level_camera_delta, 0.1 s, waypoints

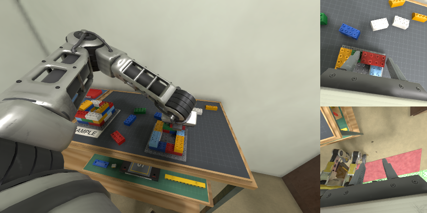R 434 222 -9, 0 100 0, 97 0 -24, 48. L 77 327 326, 13 84 53, 97 0 -24, 75. Base. Camera 406, 0 59 81, 100 0 0

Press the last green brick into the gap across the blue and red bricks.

R499500500501499500500 L500498500499501501500 B500500500
